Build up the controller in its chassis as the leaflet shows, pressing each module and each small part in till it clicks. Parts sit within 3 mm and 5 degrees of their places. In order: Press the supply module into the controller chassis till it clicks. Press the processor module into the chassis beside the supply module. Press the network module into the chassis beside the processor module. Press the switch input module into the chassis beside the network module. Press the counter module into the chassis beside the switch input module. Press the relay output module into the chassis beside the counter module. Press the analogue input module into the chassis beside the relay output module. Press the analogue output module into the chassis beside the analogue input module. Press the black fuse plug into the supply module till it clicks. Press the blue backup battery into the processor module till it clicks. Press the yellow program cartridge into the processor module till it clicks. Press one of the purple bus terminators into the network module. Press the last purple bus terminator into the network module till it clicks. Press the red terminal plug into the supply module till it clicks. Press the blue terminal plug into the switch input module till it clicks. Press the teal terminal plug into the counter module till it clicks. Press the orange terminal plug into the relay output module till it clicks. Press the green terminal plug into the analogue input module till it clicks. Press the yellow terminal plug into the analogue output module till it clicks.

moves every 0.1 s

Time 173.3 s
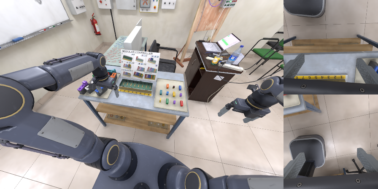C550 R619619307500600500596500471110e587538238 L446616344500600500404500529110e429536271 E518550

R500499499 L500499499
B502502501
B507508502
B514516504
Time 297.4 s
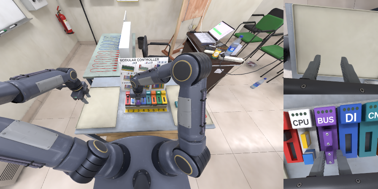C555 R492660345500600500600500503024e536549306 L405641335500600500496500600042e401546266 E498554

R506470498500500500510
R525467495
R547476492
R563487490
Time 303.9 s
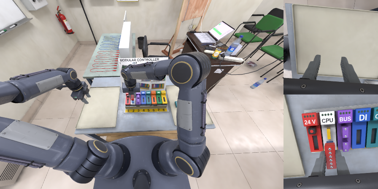C555 R478646346500600500600500505019e531548304 L405641335500600500496500600042e401546266 E498554

R470524504
R487525502
R497519500
R502511499501500500500
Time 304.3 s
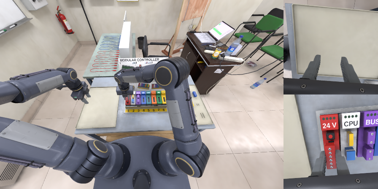C555 R470655347500600500600500505019e523554308 L405641335500600500496500600042e402546266 E498554

R502504499
hold
hold
R502500499500500501500
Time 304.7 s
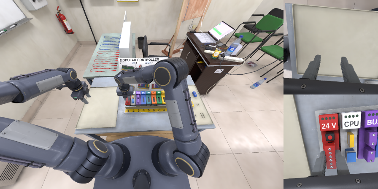C555 R470657347500600500600500505019e522554308 L405641335500600500496500600042e401546266 E498554

R502501499
R502503499500501501500
R501506499
R501513499
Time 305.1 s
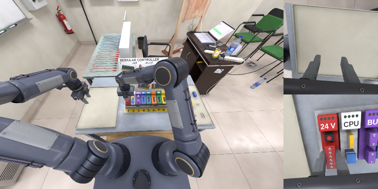C555 R470658347499600500600501504019e523555308 L405641335500600500496500600042e401546266 E498554

R501517499
R501513499
R501510499
R501504499
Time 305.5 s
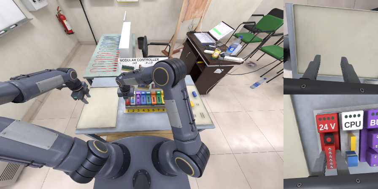C555 R470661347499600500600501504019e521556310 L405641336500600500496500600042e401546266 E498554

R501499499
R501497499
hold
hold
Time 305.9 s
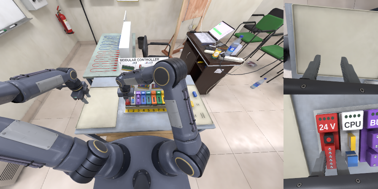C555 R470660347499600500600501504019e522556309 L405641335500600500496500600042e401546266 E498554

hold
R501497499500500500510
R501497499500500500509
hold
hold
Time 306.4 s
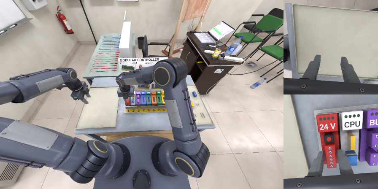C555 R470660347499600500600501504028e522555309 L405641335500600500496500600042e401546266 E498554

R501497499
R501485499e506495498
R505471500500500500506e513489494
R523467503e524484492
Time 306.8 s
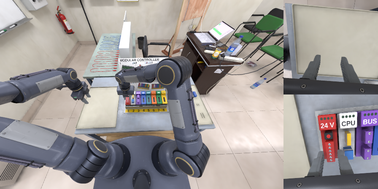C555 R471652347499600500600501504028e525553308 L405641335500600500496500600042e401546266 E498554

R543475507e534483492
R559485510e540485494
R563495511e540489496
R564499511e539493496
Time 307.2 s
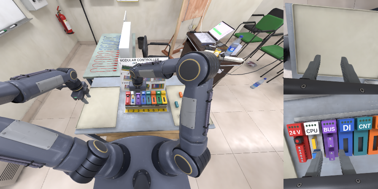C555 R494648352499600500600501504034e540547305 L405641335500600500496500600042e401546266 E498554

R566500511
R567499511
R565499511
R565499511
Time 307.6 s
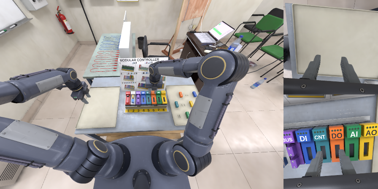C555 R521647357499600500600501504034e555545302 L405641335500600500496500600042e401546266 E498554

R565500511
R565500511
R565500511
R564499511
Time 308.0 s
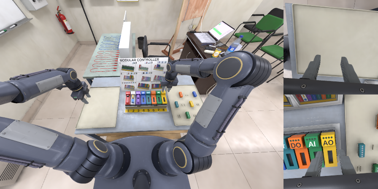C555 R548647362499600500600501504034e567545300 L405641335500600500496500600042e401546266 E498554

R565499512
R564499511
R565500511
R566500511
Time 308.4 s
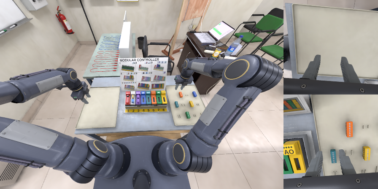C555 R574647368499600500600501504034e576548300 L405641335500600500496500600042e401546266 E498554

R565500511
R566501511
R565504511500499499500
R563511511
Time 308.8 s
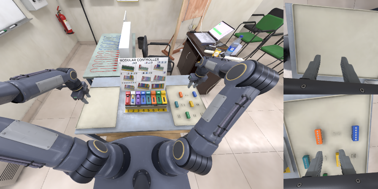C555 R601649373499600500600501505034e584555303 L405641335500600500496500600042e401546266 E498554

R558519510
R547532508
R534541505
R517541503
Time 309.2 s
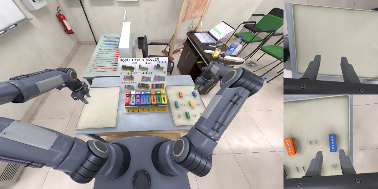C555 R618662376499600499600501505034e592568310 L405641335500600500496500600042e401546266 E498554

R506533501
R500519499
hold
hold
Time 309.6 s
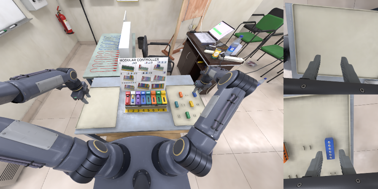C555 R619669376500600500600501505034e593573312 L405641335500600500496500600042e401546266 E498554

hold
R499499500
hold
R499504500
R498513499501500500500
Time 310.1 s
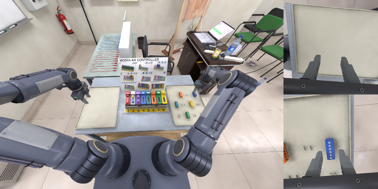C555 R619670377500600500600500505034e593573313 L405641335500600500496500600042e401546266 E498554

R498519499
R499519499
R500514500500499500466
hold
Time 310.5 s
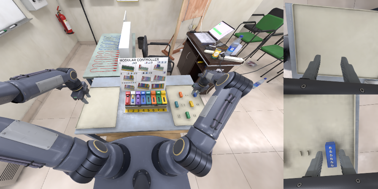C555 R618678376499600500600501505034e594577315 L405641335500600500496500600042e401546266 E498554

hold
hold
hold
hold
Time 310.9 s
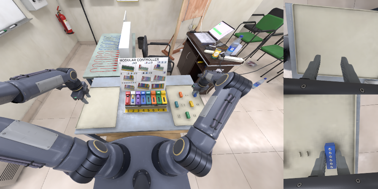C555 R618678377499600500600500506019e594577315 L405641335500600500496500600042e401546266 E498554

hold
hold
R500493499
R500483499
R499469499
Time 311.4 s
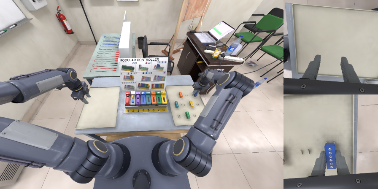C555 R618674376500600500600500506019e594575314 L405641335500600500496500600042e401546265 E498554

R497458499
R489450497
R475448494
R460455491
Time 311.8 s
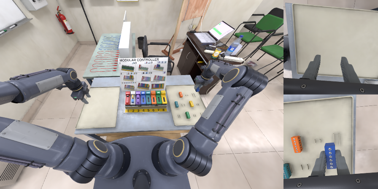C555 R611654375500600501600500506019e590564308 L404641335500600500496500600042e401546266 E498554

R448466488500501500500
R441479486
R436486485
R437493485
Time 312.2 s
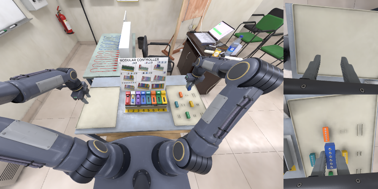C555 R591646370500600501600500505019e581551301 L405641335500600500496500600042e401546266 E498554

R436497485
R435499485
R437499486e484491497
R436499486e484493499
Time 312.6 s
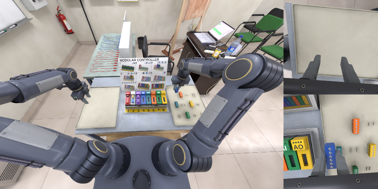C555 R561646364500600501600500505019e573546297 L405641335500600500496500600042e401546266 E498554

R435500485
R436500485
R436499485
R436499485
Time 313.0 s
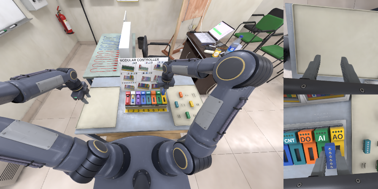C555 R534646357500600501600500505019e565544298 L405641335500600500496500600042e401546266 E498554

R435499485
R437500486
R439501486
R448509488
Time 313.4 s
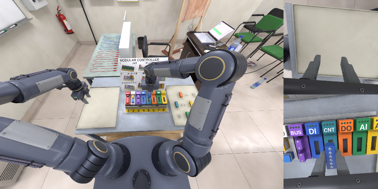C555 R508646352500600501600500505019e552544301 L405641335500600500496500600042e401546266 E498554

R463520491
R481525495
R494523498
R500515499
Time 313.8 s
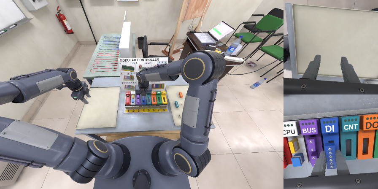C555 R501656350500600501600500505019e544547306 L405641335500600500496500600042e401546266 E498554

R502507499500501500500
hold
hold
R502501499
R502502499
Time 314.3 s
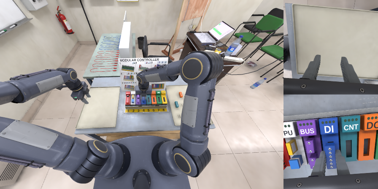C555 R501657350500600501600500504019e543548306 L405641335500600500496500600042e401546266 E498554

R502504499
R501506499
R501513499
R501517499
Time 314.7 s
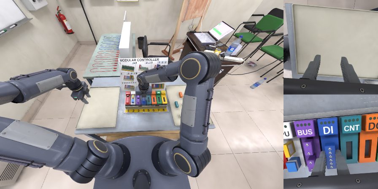C555 R501660350500600501600500504019e543549308 L405641335500600500496500600042e401546266 E498554

R501513499
hold
R501505499
R501499499
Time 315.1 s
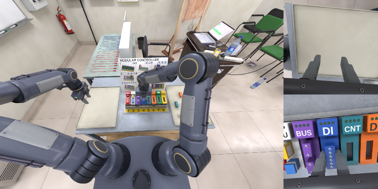C555 R501661350500600501600500504019e542550309 L405641336500600500496500600042e401546267 E498554

R501498499
hold
hold
hold
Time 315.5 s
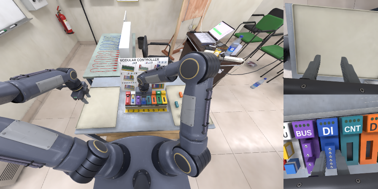C555 R501660350500600501600500504019e543549308 L405641335500600500496500600042e401546266 E498554

R501498499500500500510
hold
hold
hold
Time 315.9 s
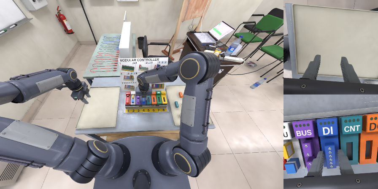C555 R502660350500600501600500504029e543549308 L405641335500600500496500600042e401546266 E498554

R501497499
R501484499
R505471499500500500505
R523468498
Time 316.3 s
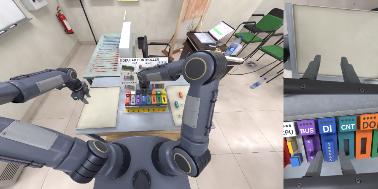C555 R503652350500600501600500504034e545547305 L405641335500600500496500600042e401546266 E498554

R544475498
R559486498500499500500
R564495497
R566499497
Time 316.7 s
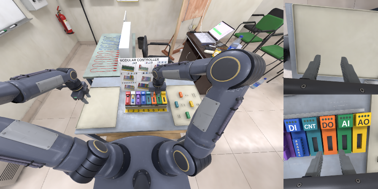C555 R523647350500600501600500505034e558542297 L405641335500600500496500600042e401546266 E498554

R567500497
R567501497
R567504497
R565511498
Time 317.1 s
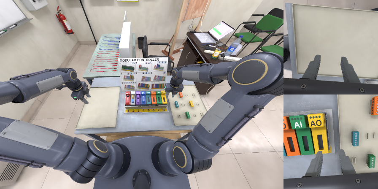C555 R554649349499600501600501505034e570541291 L405641335500600500496500600042e401546266 E498554

R559519498500499500500
R549532498
R536541498
R519541498
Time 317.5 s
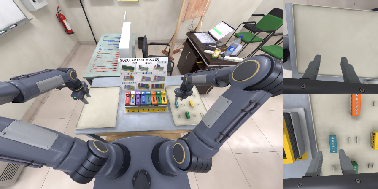C555 R572663349499600500600501506034e577545295 L405641335500600500496500600042e401546266 E498554

R507533499
R500519499
hold
hold
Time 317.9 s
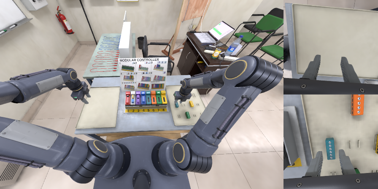C555 R572670349499600500600500506034e577549300 L405641335500600500496500600042e401546266 E498554

R500499499
hold
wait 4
R499509500
R499518500
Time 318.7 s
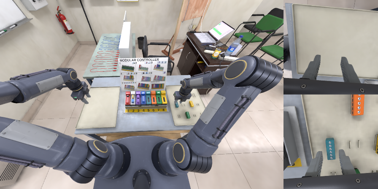C555 R572670349500600501600500506034e577550301 L405641335500600500496500600042e401546266 E498554

R500521500
R501517499500500500466
R500510499
hold
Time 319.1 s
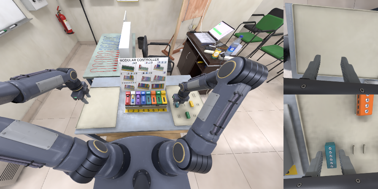C555 R572678349499600500600501506034e577554306 L405641335500600500496500600042e401546266 E498554

R500500499
hold
hold
R500498499
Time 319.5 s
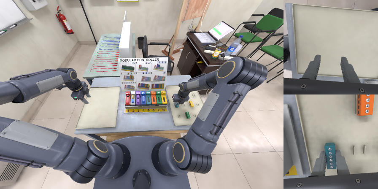C555 R572678349500600500600500506019e577554306 L405641335500600500496500600042e401546266 E498554

R500489499
R500477499
R500464499
R499455500
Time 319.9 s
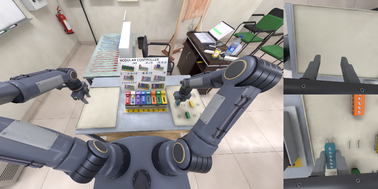C555 R572667349500600501600500506019e577549300 L405641335500600500496500600042e401546266 E498554

R490449500
R478448500
R460457501
R447471501500501500500
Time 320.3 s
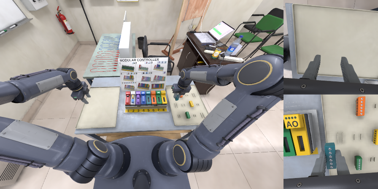C555 R560649349500600501600500506019e574541289 L405641335500600500496500600042e401546266 E498554

R439484502
R437492501e481501512
R437497501
R437499501500501500500
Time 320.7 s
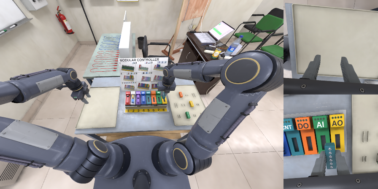C555 R535646350500600501600500505019e566541293 L405641335500600500496500600042e401546266 E498554

R437501501
R441505501
R456515500
R474524500
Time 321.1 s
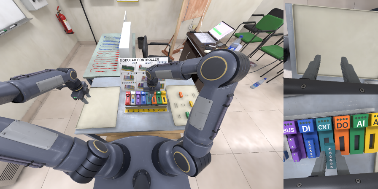C555 R515648350501600500600499504019e554543300 L405641335500600500496500600042e401546266 E498554

R490525500
R497520499
R501510499
hold
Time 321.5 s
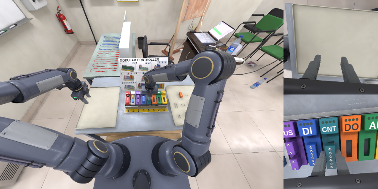C555 R511657350500600500600500504019e550546305 L405641335500600500496500600042e401546266 E498554

hold
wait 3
R502499499
hold
hold
